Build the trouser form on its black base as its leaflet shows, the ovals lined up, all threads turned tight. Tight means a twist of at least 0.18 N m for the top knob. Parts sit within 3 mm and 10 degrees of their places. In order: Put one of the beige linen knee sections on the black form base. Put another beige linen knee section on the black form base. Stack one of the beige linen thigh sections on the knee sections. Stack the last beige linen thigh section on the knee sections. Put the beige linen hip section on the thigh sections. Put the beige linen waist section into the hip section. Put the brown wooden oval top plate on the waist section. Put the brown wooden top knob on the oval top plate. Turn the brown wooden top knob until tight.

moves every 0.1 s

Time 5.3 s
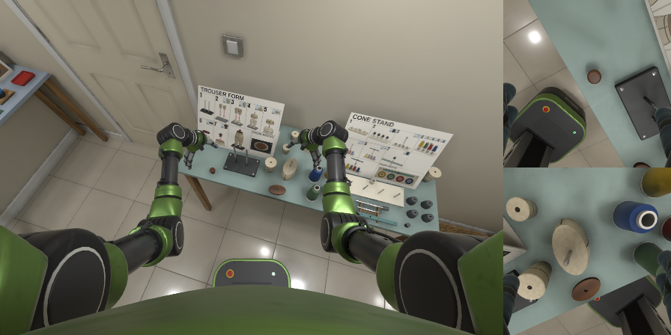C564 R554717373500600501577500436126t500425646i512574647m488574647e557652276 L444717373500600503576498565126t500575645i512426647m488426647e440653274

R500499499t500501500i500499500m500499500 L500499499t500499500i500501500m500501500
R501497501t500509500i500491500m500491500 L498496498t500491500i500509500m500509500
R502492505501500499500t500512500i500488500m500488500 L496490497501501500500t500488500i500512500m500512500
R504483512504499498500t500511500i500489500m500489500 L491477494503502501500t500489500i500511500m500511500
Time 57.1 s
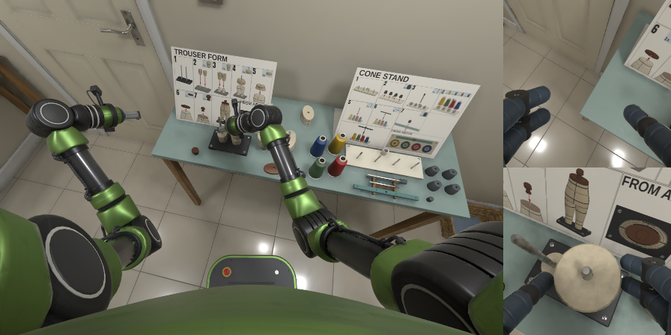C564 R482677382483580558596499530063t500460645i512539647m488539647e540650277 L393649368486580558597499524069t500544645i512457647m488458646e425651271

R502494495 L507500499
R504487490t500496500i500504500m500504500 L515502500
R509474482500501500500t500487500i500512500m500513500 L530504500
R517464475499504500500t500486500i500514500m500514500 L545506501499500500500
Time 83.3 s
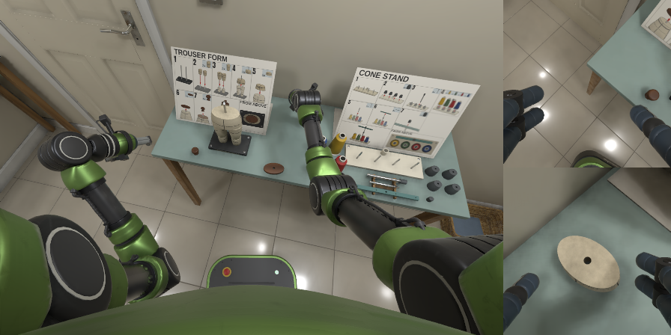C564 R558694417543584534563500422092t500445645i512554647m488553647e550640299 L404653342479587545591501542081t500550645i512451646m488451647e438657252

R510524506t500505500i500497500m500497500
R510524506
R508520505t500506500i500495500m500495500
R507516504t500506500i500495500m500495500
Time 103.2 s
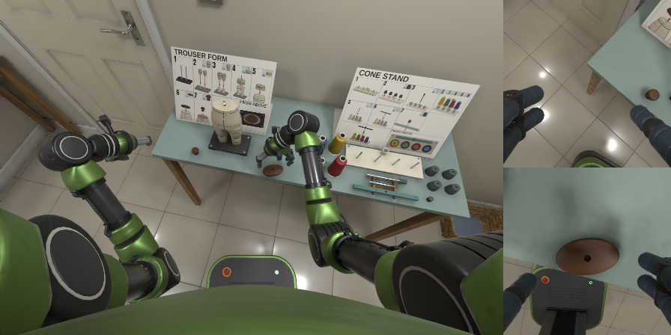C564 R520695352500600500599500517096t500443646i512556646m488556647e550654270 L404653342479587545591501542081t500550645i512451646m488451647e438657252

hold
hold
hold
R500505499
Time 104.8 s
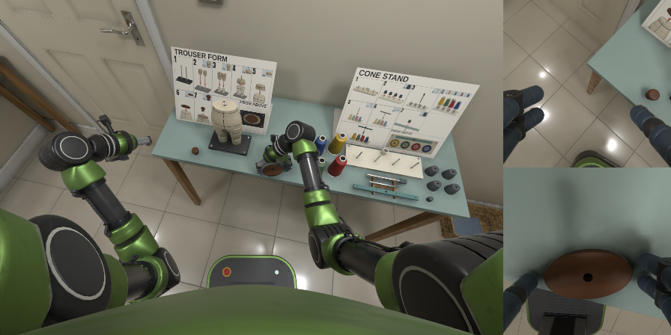C564 R520707352500600500599500517094t500445645i512555646m488555646e550654270 L404654342479587545591501542081t500550645i512451646m488451647e438657252

Rt500505500
Rt500506501i500493501m500494501
Rt500506501i500493501m500493501
hold
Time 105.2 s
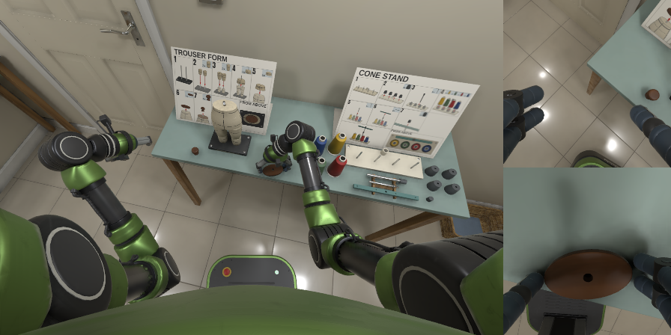C564 R520707352500600500599500517085t500450646i512551646m488552646e550654270 L404654342479587545591501542081t500550645i512451646m488451647e438657252

Rt500504500i500494500m500494500
Rt500504500
Rt500504500i500495500m500494500
Rt500504500i500494501m500494501
Rt500499500
Rt500501500i500499501m500499501
Rt500504500i500497500m500496500
Rt500509500i500494500m500494500
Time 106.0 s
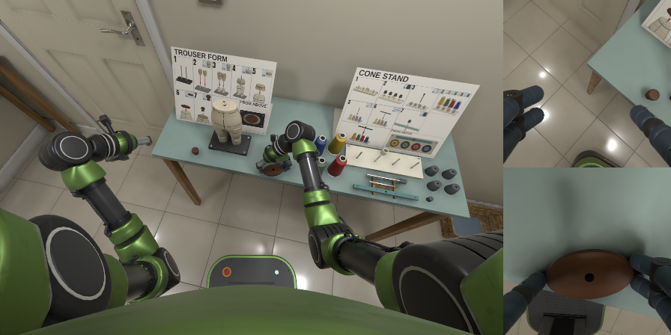C564 R520707352500600500599500517079t500453646i512548646m488548646e550654270 L404654342479587545591501542081t500550645i512451646m488451647e438657252

Rm500493500
Ri500493500
Ri500492500m500492500
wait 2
R500498499
R500494499
R500489501
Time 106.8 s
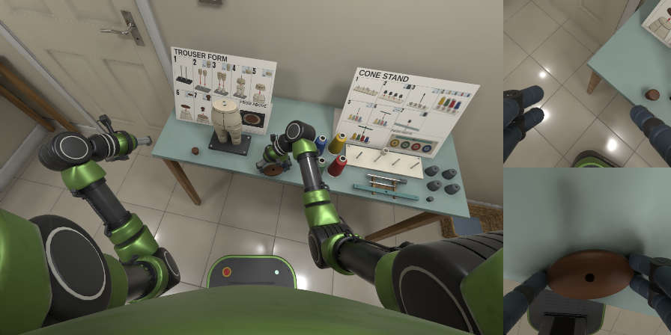C564 R520707352500600500598500517077t500453646i512547646m488548646e550654269 L404654342479587545591501542081t500550645i512451646m488451647e438657252

R500483504500501500500
R499477513500502500500
R498472521500503500500
R496465530500504500500
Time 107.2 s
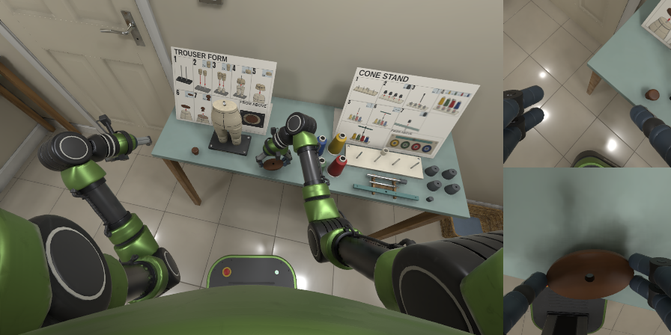C564 R519699356500600500599500515077t500453646i512547646m488548646e549653273 L404653342479587545591501542081t500550645i512451646m488451647e438657252

R494458535500505500500
R491449533500506500500
R488441527500506500500
R484436519500507500500
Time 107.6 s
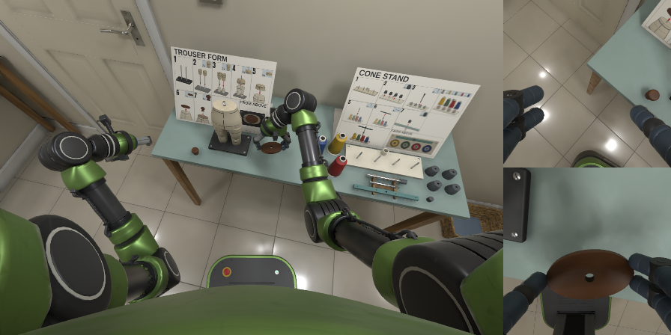C564 R516684366500600500600500509077t500453646i512547646m488548646e547648284 L404654342479587545591501542081t500550645i512451646m488451647e438657252

R482433513500506500500
R481431510500506500500
R481431508500506500500
R481431508500507500500
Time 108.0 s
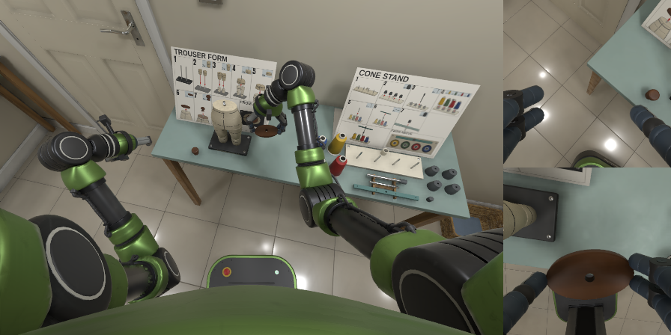C564 R510662370500600500600500502077t500453646i512547647m488548646e544643293 L404653342479587545591501542081t500550645i512451646m488451647e438657252

R481431508500507500500
R477433509500507500500
R472437511500507500500
R465449514500507500500
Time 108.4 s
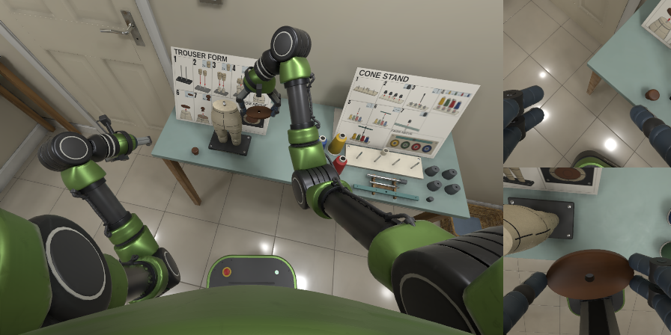C564 R502641374500600500600500494077t500453646i512547647m488548646e539635302 L404653342479587545591501542081t500550645i512451646m488451647e438657252

R458462516500506501500
R453476518500505501500
R450487519500505501500
R450496519501505500500
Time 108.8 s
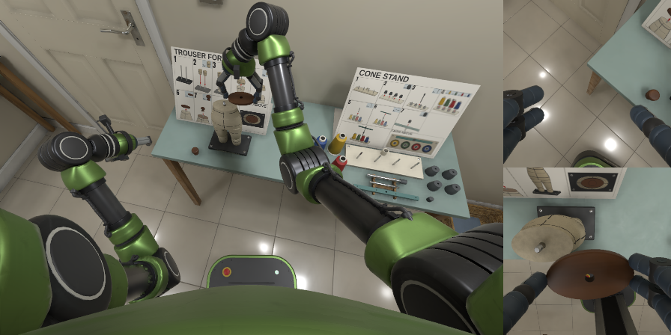C564 R487634380500600499599500488077t500453646i512547647m488548646e531626309 L404654342479587545591501542081t500550645i512451646m488451647e438657252

R453502518501505500500
R463509514
R474515510
R486518505
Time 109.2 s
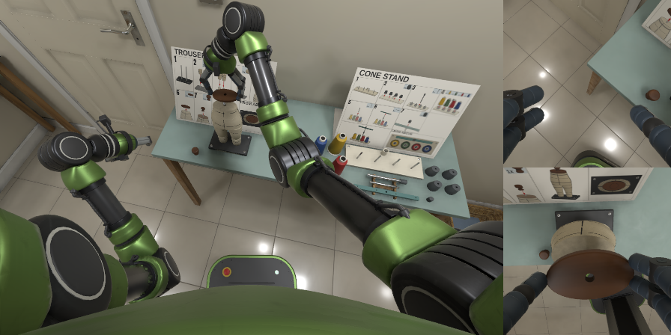C564 R476637384500600499599500485077t500453646i512547647m488548646e524621312 L404654342479587545591501542081t500550645i512451646m488451647e438657252

R494518502
R499512500
hold
R501502499
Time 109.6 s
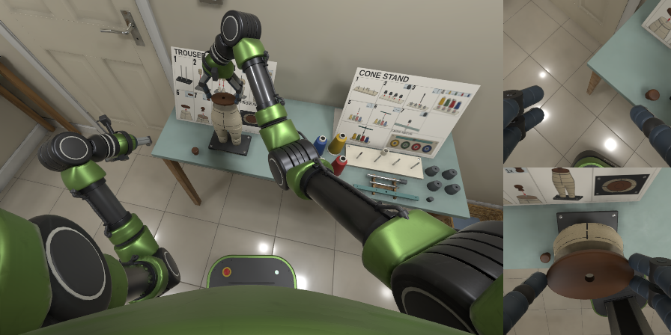C564 R474641385500600500599500484077t500453646i512547647m488548646e524622311 L404653342479587545591501542081t500550645i512451646m488451647e438657252

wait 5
R502499499
hold
hold
R502500499500501500500
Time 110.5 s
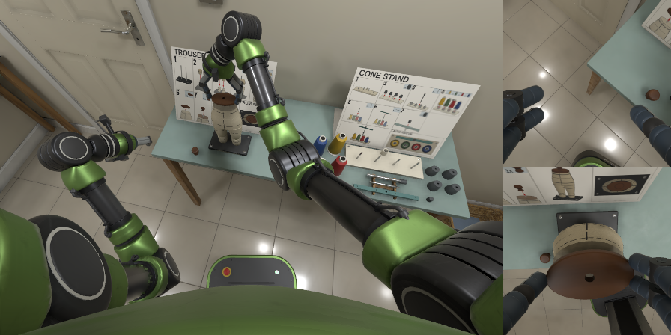C564 R475641385500600500599500484077t500453646i512547647m488548646e524622311 L404654342479587545591501542081t500550645i512451646m488451647e438657252

R501502499500502500500
R501504499
R501505499
R501506499
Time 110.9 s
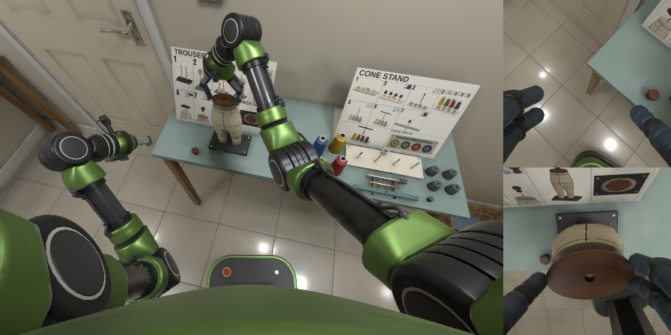C564 R475642385500600500599500483077t500453646i512547647m488548646e524623310 L404654342479587545591501542081t500550645i512451646m488451647e438657252

R501507499
R501507499
R501507499
R501507498
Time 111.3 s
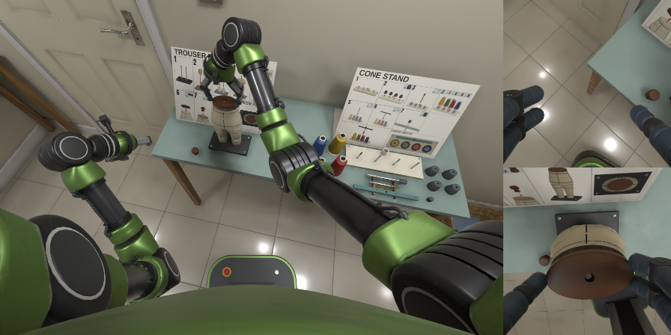C564 R475645385500600500598500483077t500453646i512547647m488548646e524623310 L404654342479587545591501542081t500550645i512451646m488451647e438657252

R501507498
R501507499
R501506499t500505500i500496500m500495500
Rt500502500i500499500m500499500
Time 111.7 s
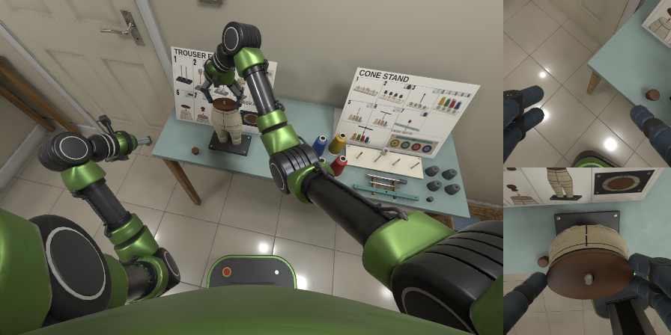C564 R475647385500600500598500483077t500453646i512547647m488548646e525624309 L404654342479587545591501542081t500550645i512451646m488451647e438657252

Rt500499500i500501500m500501500
Rt500498500i500502500m500502500
Rt500497500i500504500m500504500
Rt500495500i500505500m500505500
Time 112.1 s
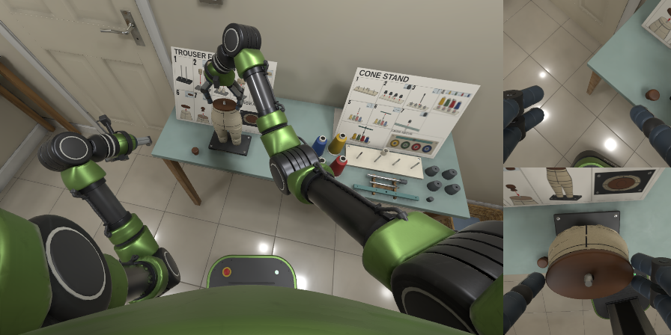C564 R475648385500600500598500483083t500450646i512550647m488551647e525625309 L404654342479587545591501542081t500550645i512451646m488451647e438657252

Rt500494500i500505500
hold
hold
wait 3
R501492499
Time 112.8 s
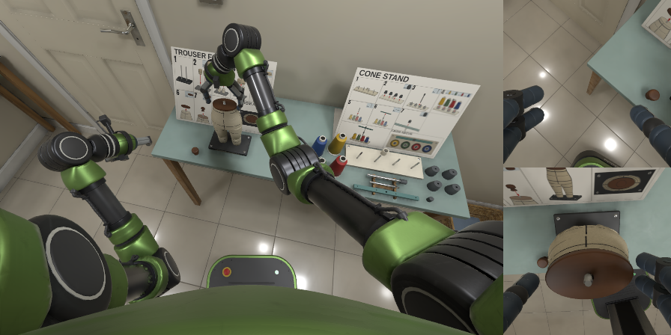C564 R475648385500600500598500483092t500445646i512554647m488553646e525625309 L404654342479587545591501542081t500550645i512451646m488451647e438657252

R501484498t500504500i500496500m500495500
R497473495501499500500t500511500i500488500m500488500
R492468489502498500500t500511500i500488500m500488500
R480473475505495500500t500511500i500488500m500488500
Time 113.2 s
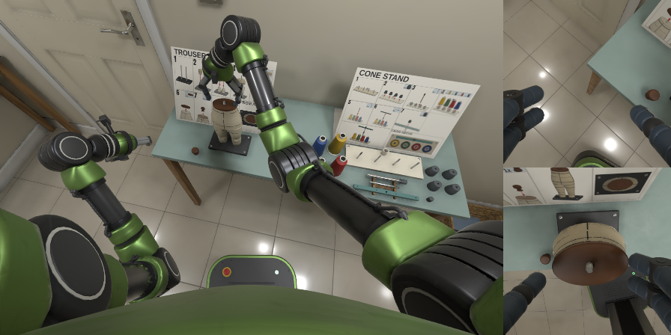C564 R474641384500600501599500484074t500453646i512545647m488544646e523623310 L404654342479587545591501542081t500550645i512451646m488451647e438657252

R469486462507492500500t500512500i500488500m500488500
R461506455508489500500t500512500i500489500m500489500
R457524457509488501500t500502500i500498500m500498500
R459542465510487501500t500506499i500495500m500495500
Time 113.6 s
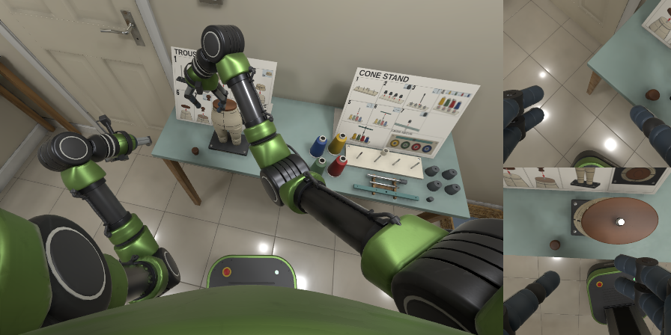C564 R463641372499600509600501494051t500465646i512534647m488533647e519628302 L404654342479587545591500542081t500550645i512451646m488451647e438657252

R463555474510486501500t500502500i500499500m500499500
R468563482511486501500t500506499i500496499m500496499
R470567487511486501500t500501500i500498500m500499500
R472569491511486501500t500503500i500497500m500497500
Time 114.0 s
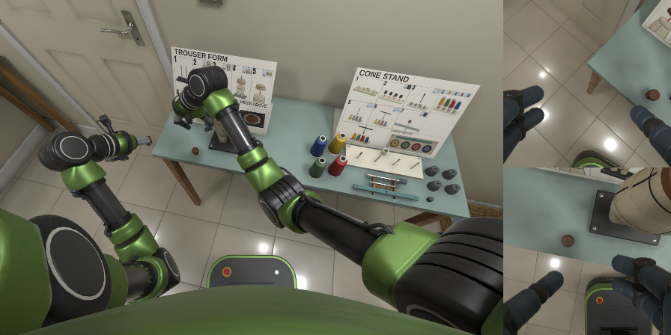C564 R451659366497598520600502509045t500469645i512531646m488531646e518636292 L404654342479587545591501542081t500550645i512451646m488451647e438657252

R474569495511486501500t500499500i500500501m500500501
R477568499511487502500
R481563502510488502500m500501500
R487551504508490501500
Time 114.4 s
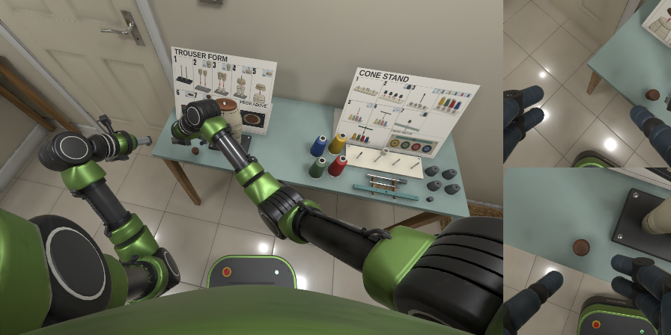C564 R443681366492595530597501524046t500468645i512531647m488530647e519639287 L404654342479587545591501542081t500550645i512451646m488451647e438657252

R492537504506493501500
R496521503
hold
hold
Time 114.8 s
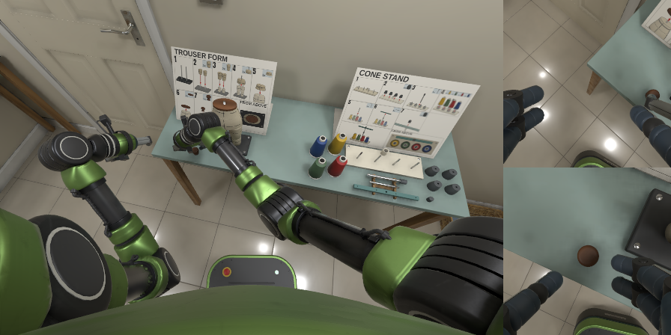C564 R440690367490593534596500530046t500468645i512531647m488531647e518639286 L404654342479587545591501542081t500550645i512451646m488451647e438657252

hold
hold
R501504501
R500509503500499500500
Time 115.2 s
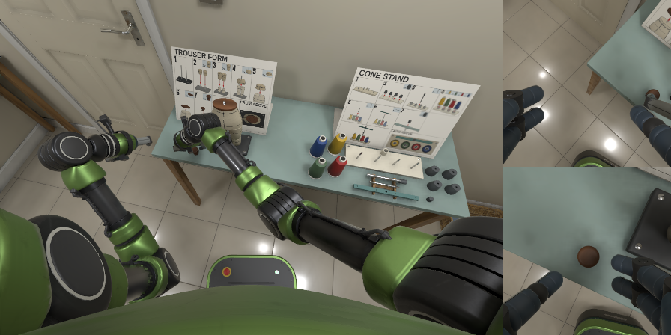C564 R440691367489593534595500530046t500468645i512531647m488531647e518639287 L404654342479587545591501542081t500550645i512451646m488451647e438657252

R499516506
R499522508t500502500i500498499m500498500
R499524508t500503500i500496499
R498523508i500496500m500497500
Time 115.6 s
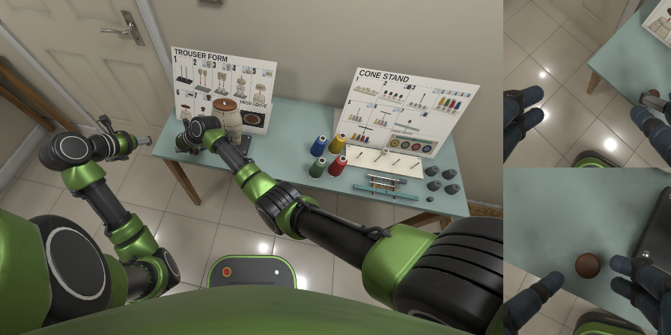C564 R440698370489593534595500530042t500470645i512529646m488529647e517637289 L404654342479587545591501542081t500550645i512451646m488451647e438657252

R498520506t500504500i500495500m500495500
R499516505t500504500i500495500m500495500
R500510503t500504500i500495500m500495500
Rt500504500i500495500m500495500
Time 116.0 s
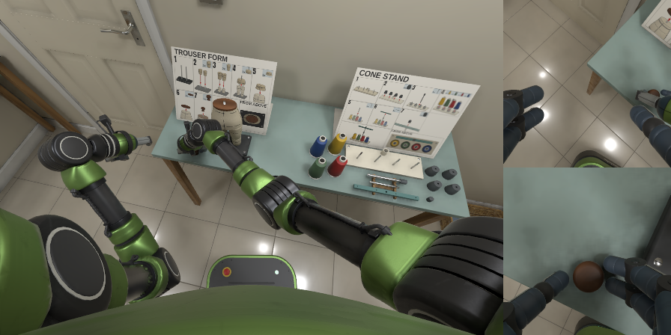C564 R439703372489593534595500530032t500475645i512523647m488524647e515634292 L404654342479587545591501542081t500550645i512451646m488451647e438657252

Rt500504500i500495500m500495500
R501500499t500504500i500495500m500495500
Rt500504500i500495500m500495500
Rt500504500i500495500m500495500
